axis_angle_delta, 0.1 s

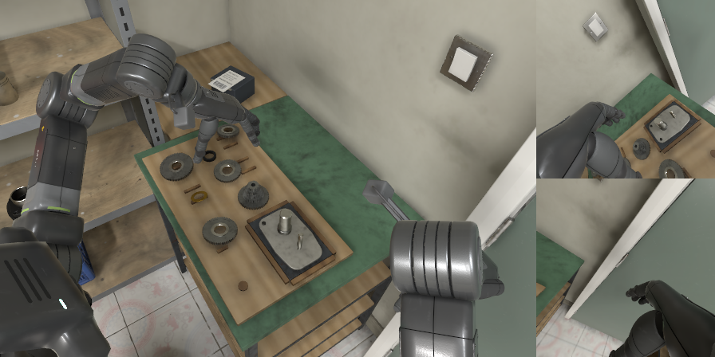R 580 -113 346, 0 0 -100, 100 0 0, 96, tips 15 -12 123, 21 106 124, 4 106 125, -13 107 122, -28 104 102. L 421 276 347, 0 0 -100, -100 0 0, 96, tips 15 12 123, 21 -106 124, 4 -106 125, -13 -107 122, -28 -104 102. Base. Camera 259 -205 842, 30 58 -76, 89 -45 2

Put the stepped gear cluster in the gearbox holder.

right position: -0.1 0.2 0.1; rotation: -0.99 -0.14 -0.10 0.2
left position: -0.1 0.2 0.0; rotation: -0.98 -0.18 -0.02 0.2
base: 0.0 -0.1 0.0
